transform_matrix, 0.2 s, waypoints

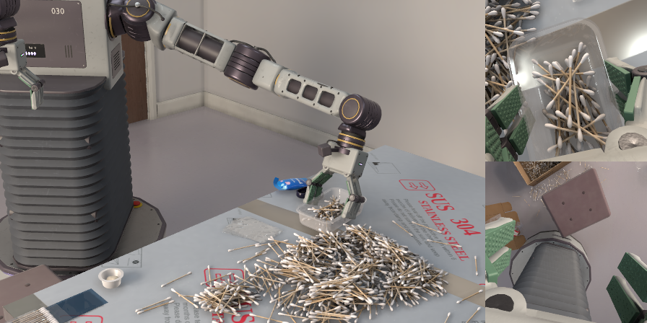R 506 37 246, 0 0 -100, 0 -100 0, 112. L 557 770 31, 34 -28 -90, -64 -76 -1, 92. Camera 1846 595 699, -92 -2 -40, -3 100 1
right matrix: 1.000 0.001 -0.002 0.506 0.001 -1.000 -0.002 0.037 -0.002 0.002 -1.000 0.246; gripper: 0.112
left matrix: 0.687 -0.644 0.336 0.557 -0.582 -0.765 -0.276 0.770 0.435 -0.006 -0.901 0.031; gripper: 0.092

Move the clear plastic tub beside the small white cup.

right matrix: 1.000 0.001 -0.001 0.506 0.001 -1.000 -0.001 0.037 -0.001 0.001 -1.000 0.246
left matrix: 0.688 -0.644 0.334 0.556 -0.582 -0.765 -0.277 0.770 0.434 -0.004 -0.901 0.030; gripper: 0.087
